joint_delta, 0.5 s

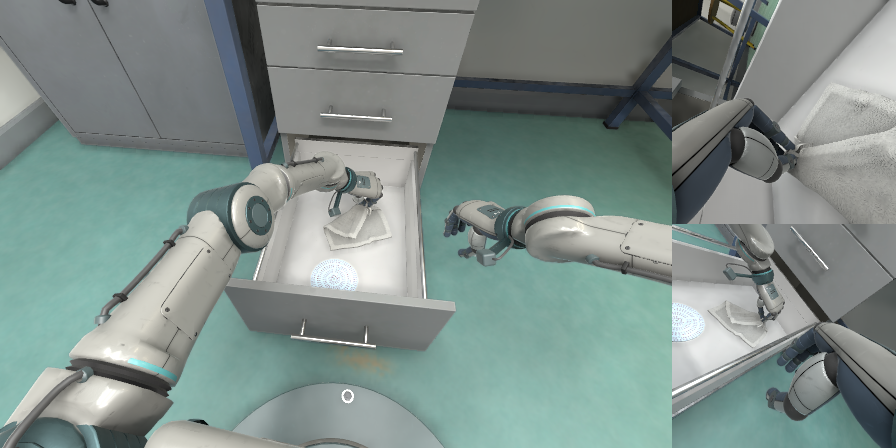R joints 142 53 25 123 -99 -27 51, 520 -155 276, 7 4 -100, 87 49 9, 33, tips 15 24 122, 21 72 123, 4 71 123, -12 72 120, -28 74 108. L joints 89 1 24 35 39 -35 -101, 733 39 120, 36 2 -93, -27 96 -9, 0, tips 14 -39 123, 22 -53 121, 3 -52 124, -13 -48 119, -27 -57 108. Torso joints 137. Camera 124 14 786, 61 12 -79, 19 -98 0

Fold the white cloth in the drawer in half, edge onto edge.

Rt500500500i500501500l500500500 L500500500501500501499523t501512499i500484502m500484499r500481500l499489500
